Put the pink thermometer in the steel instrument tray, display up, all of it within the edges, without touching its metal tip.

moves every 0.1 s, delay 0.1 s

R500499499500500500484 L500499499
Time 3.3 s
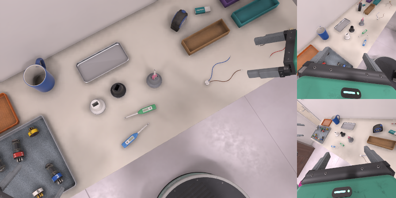C578 R567672315421561508535533588110e676696277 L430682237525567570586517453110e425704128

R498500498
R494503497500500500471
R486508496501502498500
R478514494501504496484
R469519492501505494500e491483516
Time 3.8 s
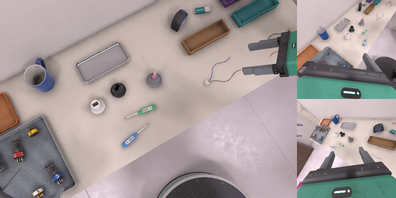C578 R562675314423563511538531587061e676692279 L430682237525567570586517453110e425704128

R463525492502506493487e476494522
R459528492502507492500e461509526
R458529492502508492500e450523525
R458528492502508492500
R459529493502508492500
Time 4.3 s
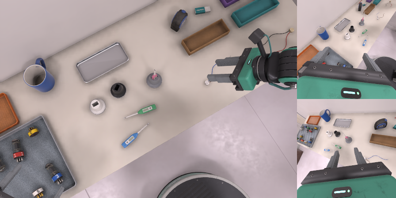C578 R541690310436573522553522582048e656697291 L430682237525567570586517453110e425704128

R460531495502508491500
R462532497502508491500 L501499499
R463533499502508492500
R466535501503508492500
R470535504502508492500
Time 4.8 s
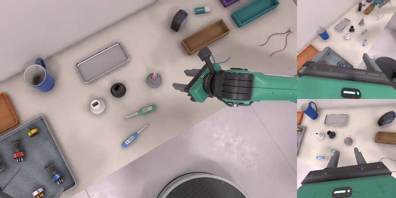C578 R520708310452581533567509574048e629707296 L430682237525567570586517453110e425704128

R473535506502507493500
R479532508502506494500
R485526508501504495500
R492518507501503497500
R496512505
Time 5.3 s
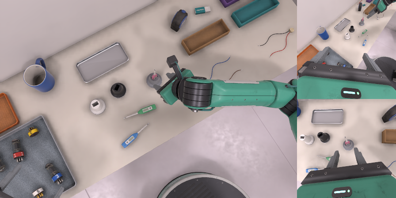C578 R510724314465585539574500567048e616712295 L430682237525567570586517453110e425704128

R499506503
R500502501
L501499499
hold
hold
hold
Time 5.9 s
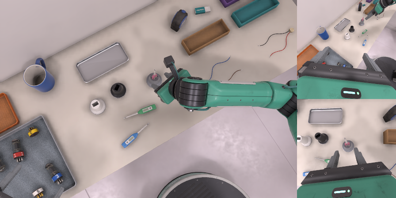C578 R509726314464585540574500567048e615712295 L430682237525567570586517453110e425704128

hold
R502498499
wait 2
R501499500
R500500502
R499502503
R498505505
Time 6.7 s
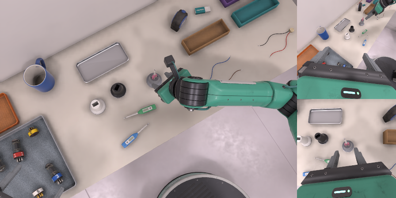C578 R509726315465585540574500567048e615712295 L430682237525567570586517453110e425704128

R496509507
R495512509
R495514508500500500496
R495512506
R496510505500499500494
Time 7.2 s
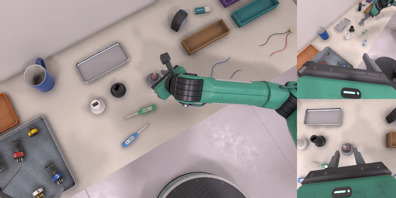C578 R506732319465585539574500567044e614714294 L430682237525567570586517453110e425704128

R498506503
R499503502
hold
R501500500
R501499499500501500473
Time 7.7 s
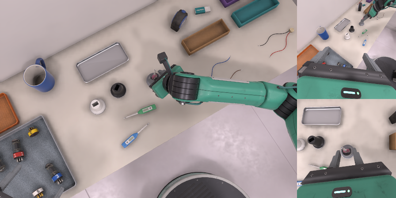C578 R505735320464585539574500568038e614714293 L430682237525567570586517453110e425704128

hold
R501499500
hold
R501499500500500500493
hold
R501499499
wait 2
R501497500
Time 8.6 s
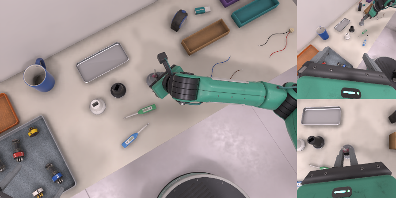C578 R505735320465585539574500567018e614714293 L430682237525567570586517453110e425704128

R501493500
R501488499
R501483499
R501476499
R500473500499500501500
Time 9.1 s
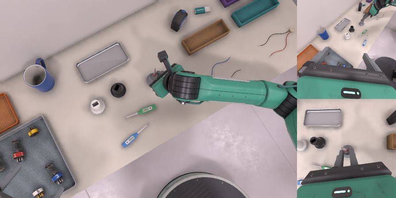C578 R505730320465585539574500567018e613713294 L430682237525567570586517453110e425704128

R495475501496504502500
R491479503493508502500
R487485504490511503500
R486491505488513504500
R486495505488514504500
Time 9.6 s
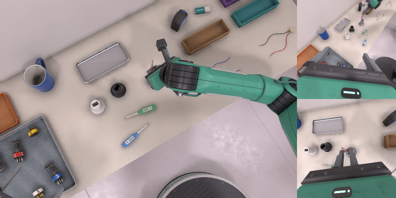C578 R501719322466588533582510557018e603709296 L430682237525567570586517453110e425704128

R486497505488514504500
R486498505488515504500
R485499505487515505500
R485499505487514505500
R485499505488514504500
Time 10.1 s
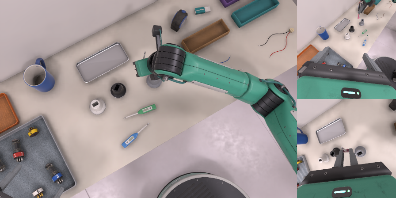C578 R493718325466592521592527529018e591709294 L430682237525567570586517453110e425704128

R485500505488514504500
R485501505488514504500
R485501505488514505500
R485501505488514505500
R485502505487514504500e478499492
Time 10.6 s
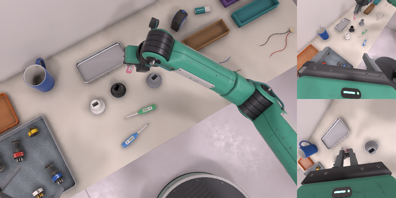C578 R484719328464593509593537497018e581708291 L430682237525567570586517453110e425704128

R484502505487514504500
R484502505488514504500
R485503505488515505500
R486504505488514505500
R486504505488514504500
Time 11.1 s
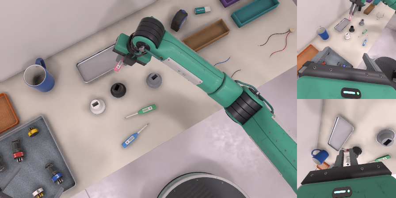C578 R476720330458591499586539467018e573708288 L430682237525567570586517453110e425704128

R485504505488514504500
R485504505488514505500
R486505505487514505500
R486506505487514504500
R486507505488515504500
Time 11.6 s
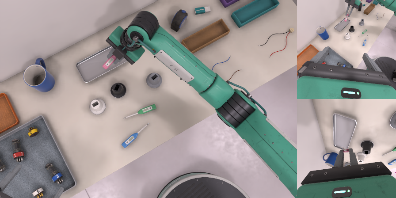C578 R467724333449585489569533436018e564705285 L430682237525567570586517453110e425704128

R487507505488515504500
R488508505488514504500
R488509505488514505500
R488510504488514505500
R490511503487514504500
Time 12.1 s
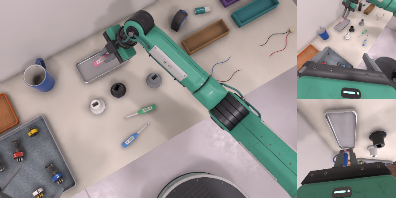C578 R460728336441579485549521416018e561704283 L430682237525567570586517453110e425704128

R492511503487514504500
R493513503488514504500
R495515503490512504500
R496514502492510503500
R499512501495506502500
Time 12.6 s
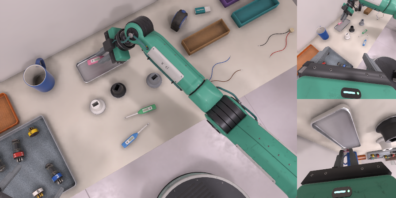C578 R455735338432571484526504403018e558705281 L430682236525567570586517453110e425704128

R500508499
hold
R502500499
hold
hold
hold
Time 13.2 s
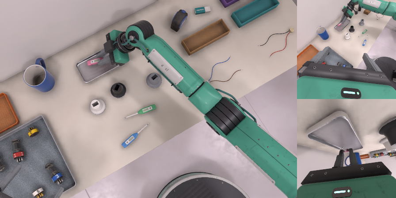C578 R454740338430570485521500402018e558707280 L430682236525567570586517453110e425704128

R501500500
R501502500
R502503499
R502504499
R502504499
R502503499
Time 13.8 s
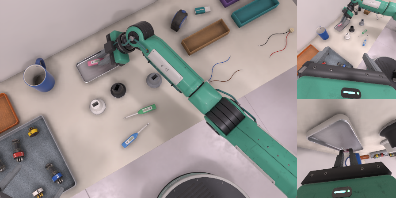C578 R454741338430570485521500402018e558707280 L430682236525567570586517453110e425704128

R502504499
R502504500
R502503500
R502504499
R502503499
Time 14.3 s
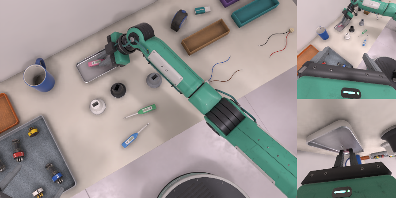C578 R454744338429569485521500402018e558707279 L430682236525567570586517453110e425704128

R501503499
hold
R501501499
R502501499
R502502499
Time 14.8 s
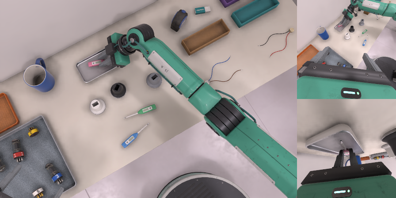C578 R454745338430569485521500402018e558707279 L430682236525567570586517453110e425704128

R502503499
hold
R502499499500500500500
hold
hold
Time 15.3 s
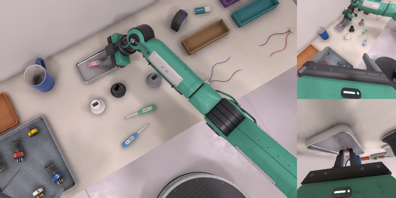C578 R454745338429569485521500402018e558707279 L430682236525567570586517453110e425704128

hold
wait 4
R501498500
hold
hold
R502499499500500500500
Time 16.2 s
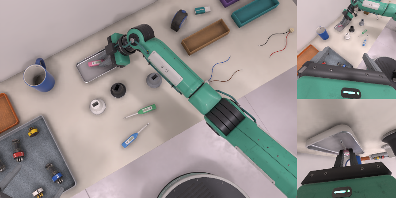C578 R454745338430569485521500402018e558707279 L430682237525567570586517453110e425704128

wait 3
R502498499
hold
hold
R502499499
hold
R502499499500500500522
hold
hold
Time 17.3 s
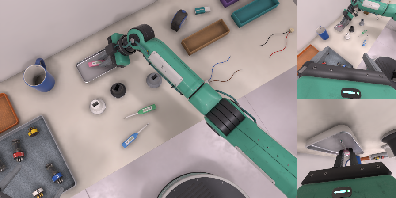C578 R454745338430569485521500402038e558708279 L430682236525567570586517453110e425704128

hold
R501496499
R502492499
R503484500
R505475500
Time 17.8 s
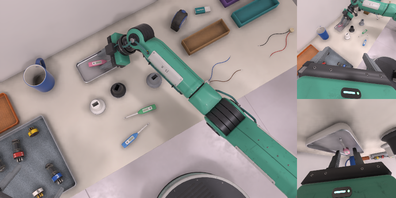C578 R454744338430569485521500402040e558708279 L430682237525567570586517453110e425704128

R508465501
R512459502
R514459502
R513463502
R511472502
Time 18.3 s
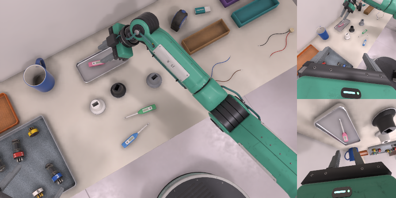C578 R459725339430570485521500402040e563706283 L430682236525567570586517453110e425704128

R508481501
R505490500
hold
hold
hold
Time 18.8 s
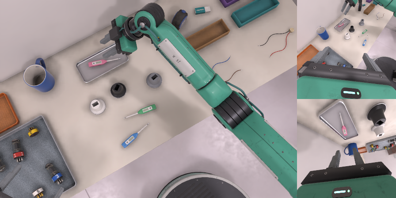C578 R461718340430570485521500402040e564705285 L430682237525567570586517453110e425704128

hold
hold
hold
hold
hold
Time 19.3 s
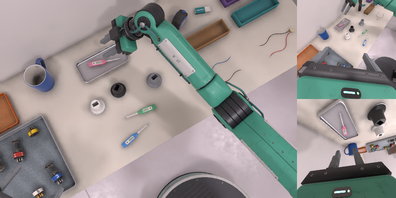C578 R461718340430570485521500402040e564705285 L430682237525567570586517453110e425704128

hold
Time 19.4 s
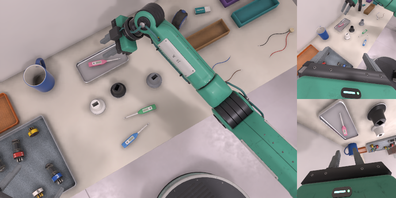C578 R461718340430570485521500402040e564705285 L430682237525567570586517453110e425704128

hold
hold
hold
hold
hold
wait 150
done
